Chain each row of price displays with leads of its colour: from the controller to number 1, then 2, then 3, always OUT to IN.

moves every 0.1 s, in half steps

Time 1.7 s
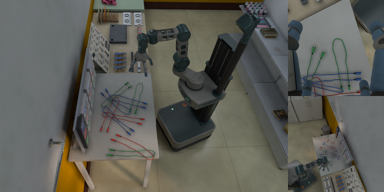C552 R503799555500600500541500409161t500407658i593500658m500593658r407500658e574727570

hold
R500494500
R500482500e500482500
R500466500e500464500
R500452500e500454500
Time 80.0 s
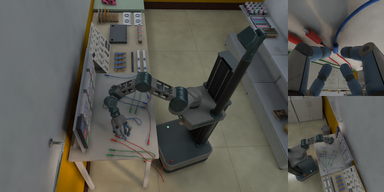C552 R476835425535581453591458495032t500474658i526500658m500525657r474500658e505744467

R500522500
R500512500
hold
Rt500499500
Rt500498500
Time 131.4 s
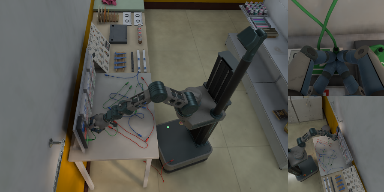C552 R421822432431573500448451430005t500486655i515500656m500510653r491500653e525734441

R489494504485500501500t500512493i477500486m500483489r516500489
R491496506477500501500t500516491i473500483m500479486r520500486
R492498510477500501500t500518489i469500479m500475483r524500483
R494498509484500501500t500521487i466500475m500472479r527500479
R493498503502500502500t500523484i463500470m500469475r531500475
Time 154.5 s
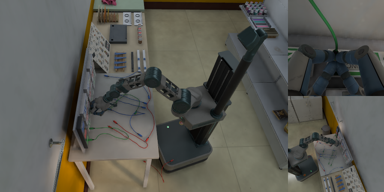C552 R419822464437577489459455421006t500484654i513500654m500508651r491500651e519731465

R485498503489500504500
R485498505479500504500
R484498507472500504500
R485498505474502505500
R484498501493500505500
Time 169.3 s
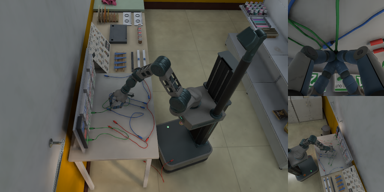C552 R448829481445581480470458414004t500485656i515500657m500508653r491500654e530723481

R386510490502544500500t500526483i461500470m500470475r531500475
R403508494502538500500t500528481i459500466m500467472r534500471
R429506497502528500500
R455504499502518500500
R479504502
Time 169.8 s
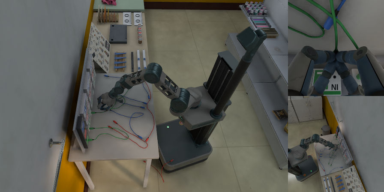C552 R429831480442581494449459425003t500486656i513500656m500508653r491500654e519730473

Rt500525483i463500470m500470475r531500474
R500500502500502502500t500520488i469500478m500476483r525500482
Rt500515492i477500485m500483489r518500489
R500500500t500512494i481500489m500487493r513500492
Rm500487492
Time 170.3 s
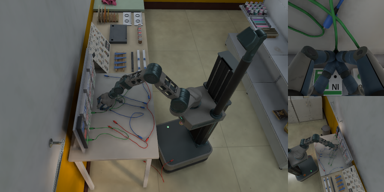C552 R428831480441581495449458425004t500485656i514500656m500509654r490500654e519730472

Rr514500491
hold
R498496500
R490482500500498498500
R480468500502496498500
R469462500
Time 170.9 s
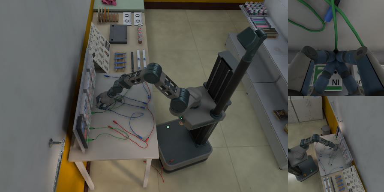C552 R426828480442581495449459424004t500485656i514500656m500509654r490500654e519729472

R468466497500498498500
R474480499
R480494498500498502500
R488498498500498510500
R492494500499500516500
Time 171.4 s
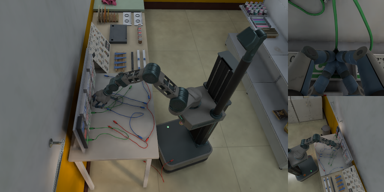C552 R421823479442581494450459423004t500485656i514500656m500509654r490500654e517730473

R490492500499500516500t500515492i477500486m500483489r517500489
R485492501496500511500t500518489i473500482m500479485r522500485
R484494501489500506500t500521487i469500478m500475482r526500481
R483496503483500505500t500523485i465500474m500472478r529500478
R485496505477500503500t500526482i462500469m500468474r532500473
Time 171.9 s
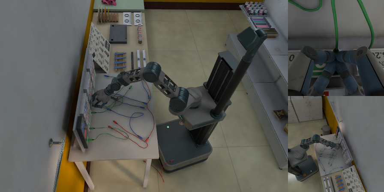C552 R419822480436576489453450427004t500485656i514500657m500508654r491500654e517730476

R487496505477500503500t500528481i460500467m500467472r534500471
R489496502495500503500
R491498496516500503500
R490498492530500504500t500527481e510500451
R490496490534500505500
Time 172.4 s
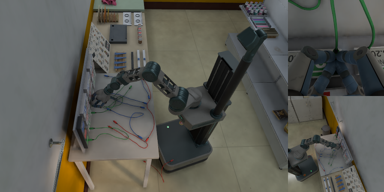C552 R419822480436576490453451426003t500486656i514500657m500507653r491500654e517731475

R491496492527500506500
R489498496515500505500
R487498501497500503500
R487496505487500501500
R487498503489500502500
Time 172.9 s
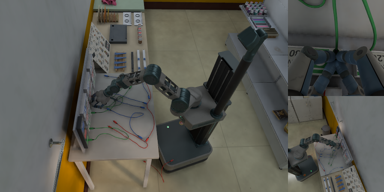C552 R419822479436577497454458422003t500485656i514500657m500507653r491500654e518731471

R487498501493500505500
R488498499
hold
hold
R487498501491500504500
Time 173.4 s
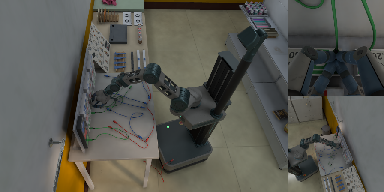C552 R419822480436577493453454424003t500486656i514500657m500507653r491500654e518731473

R487498503481500502500
R485498505475500503500
R485498505477500503500
R485498501493500505500
R487498495515498505500
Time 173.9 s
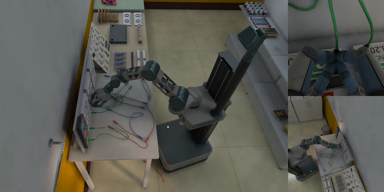C552 R418822480437575482452444432003t500486656i514500657m500507653r491500654e516732479

R486498491529498506500
R486498491533500507500
R486498491527500506500
R485498495519500506500
R484498501503500505500
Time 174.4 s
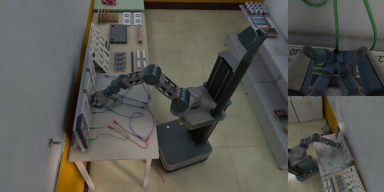C552 R418822479436577498454460421003t500486656i514500657m500507653r491500654e518730469

R481498502489500504500
R481498504487500505500
R481498502491500506500
R482498498
R482498498
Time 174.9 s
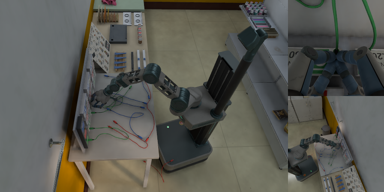C552 R418822480436577494453455424002t500486655i514500657m500507653r491500654e517731473

hold
hold
R488498499
R494500499
R502500500
R506500501
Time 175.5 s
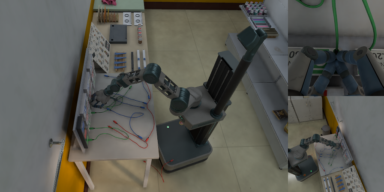C552 R418822480435576494454454424003t500486656i514500657m500507653r491500654e518730472

R508500502
Rt500524484i462500470m500470476r531500475
Rt500527482i459500466m500467472r534500471
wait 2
R504500501
Rt500526482i460500467m500468473r533500472
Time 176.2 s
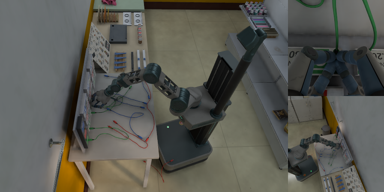C552 R419822480434575494455454424002t500486656i514500657m500507653r491500654e518730473

R502500500t500518488i469500477m500478482r524500481
Rt500502497i492500493m500499497r502500496
Rt500490502i509500500m500516504r486500503
Rt500488502i512500501m500517504r484500504
R504498501t500487503i514500502
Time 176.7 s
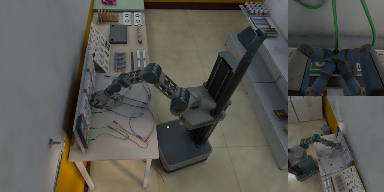C552 R419822479435575494454454424018t500479656i519500656m500516655r485500654e518730472

R502496500i512500502m500510503r487500504
R504492501t500499500i503500500m500508502r488500503
R510486502i499500500m500508502r488500503
R524480503500500500500t500502500i497500500m500507502r489500503
R536476505500502498500m500502501
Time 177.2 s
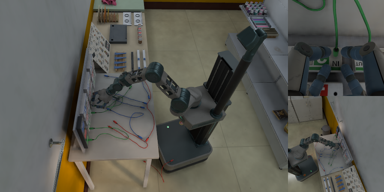C552 R422819480434575494454454424035t500474657i527500657m500528658r471500658e521727472

R547476512500512498500t500501500m500499500r501500500
R551480521500522498500m500497499r504500499
R549488537499538496500r505500499
R547494551500552492500r504500499
R543502558498562489500m500499500
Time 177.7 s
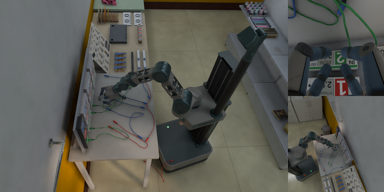C552 R436815490439578513431456442033t500474658i526500657m500526657r474500658e531721467

R542506564498568491500
R541508568498570491500
R543508568496572491500e487516485
R541506568495572493500e479520492
R541506568493572492500e471522502
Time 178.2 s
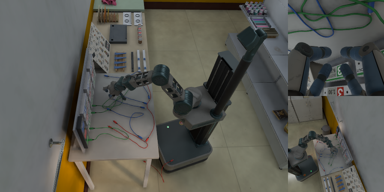C552 R446817506459582539409460490032t500474658i526500657m500526657r474500657e529723463

R540506572493572492500
R540508572493572494500
R540508570493570496500
R540508570490570498500
R540508572490570498500
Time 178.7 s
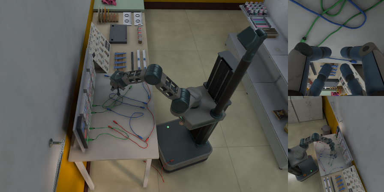C552 R458819525492587548421465550032t500475658i526500657m500525657r474500657e520729469

R540508572492570498500
R540508572492570500500
R540506570491568502500
R537506565491562502500
R531506556493552503500
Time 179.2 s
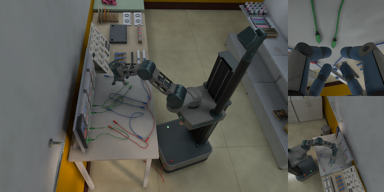C552 R470821544520591536470471591032t500475658i526500657m500525657r474500657e510736485

R522504539495536503500
R515502524498524502500
R508502510
hold
hold
R500498500
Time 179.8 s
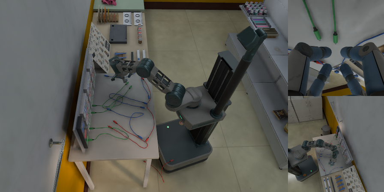C552 R472822548524592531484472595032t500475658i526500657m500525657r474500657e508738491

hold
R500508502505500497500
R503524503510500492500
R503544505517498487500
R507560508525496481500
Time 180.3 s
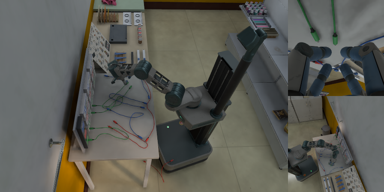C552 R473826549528588537482467593032t500475658i526500657m500525657r474500657e505742490

R507562508524496483500e458566487
R503552505517498487500
R502538500
R500528500504500499500
R500518500
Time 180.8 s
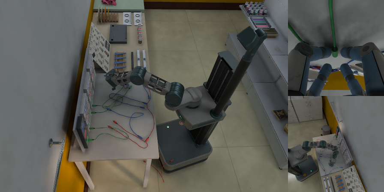C552 R474839551536580549478457587032t500475657i525500657m500525657r474500657e498753488

R500510500
hold
R500504500
Rt500504501i496500501m500494500r506500500
Rt500510501i490500501m500488500r512500500
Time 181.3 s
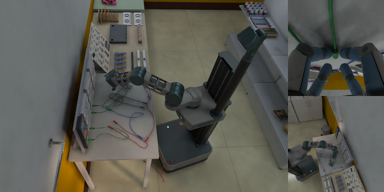C552 R474839551536580549478457587026t500478657i522500657m500523657r477500657e498754488

Rt500505499i494500498m500492497r508500497
Rt500515491i476500486m500476486r524500486
Rt500524483i464500473m500466474r534500474
Rt500520487i469500478m500473481r527500481
Rt500513493i477500486m500485491r515500491
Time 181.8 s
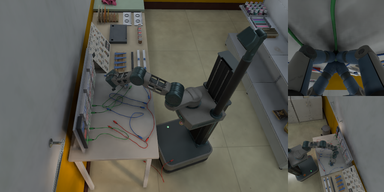C552 R474840551536580549477457587004t500486654i514500654m500509651r491500651e498754488

Rt500508497i485500492m500491496r508500496
Rt500508496
Rr509500495
hold
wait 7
R500496500
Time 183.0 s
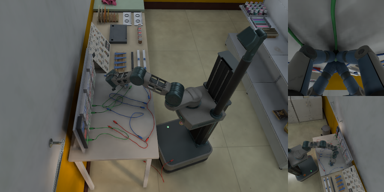C552 R474839551536580549478457587005t500485655i514500655m500510653r490500652e498754488

R500490500
R499476496
R493464492500496500500
R487460485500486500500
R480460479500476500500
